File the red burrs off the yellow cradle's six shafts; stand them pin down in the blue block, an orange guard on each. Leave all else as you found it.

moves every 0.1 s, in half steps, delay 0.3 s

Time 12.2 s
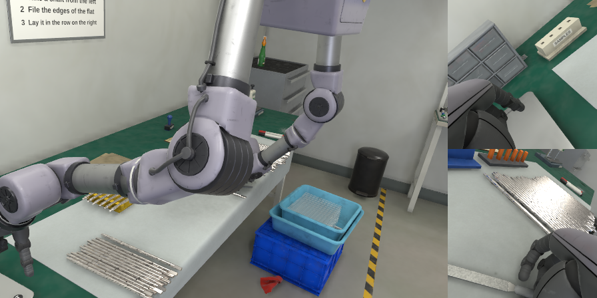C522 R531663554492600499519502598009t515529609i522563609m505543574r489540566l473538559e575559492 L409630394500600500587500451072t515512623i526395625m505457574r489460567l473462560e502551360

Ri499495500
Ri499495500
Rt500502500i499495500
Rt500502500i499495500
Rt500503500i499495500
Rt500500499i500499499
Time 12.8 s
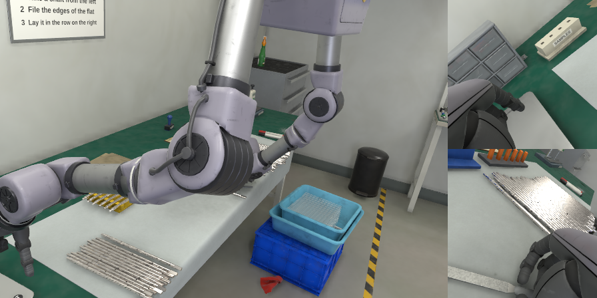C522 R531663554492600499519502598002t515534609i522558610m505543574r489540566l473538559e575559492 L409630394500600500587500451072t515512623i526395625m505457574r489460567l473462560e502551360

Rt501503498i500496498m500500499r500500499l500500499
Rt501505497i500495497m500500497r500500497l500500497
Rt501505498
Rm500500497r500500497
Rt501504499m500500497r500500497l500500498
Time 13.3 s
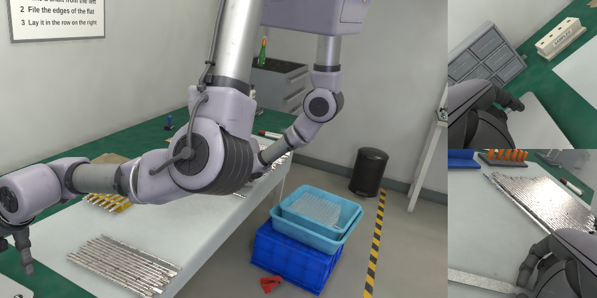C522 R531663554492600499519502598000t515535608i522555609m505543574r489540566l473538559e575559492 L409630394500600500587500451072t515512623i526395625m505457574r489460567l473462560e502551360

Rm500500497l500500498
Rm500500497r500500497l500500498
Rr500501498l500501498
Rm500501499r500501499l500501499
Rm500501501r500500501l500501500
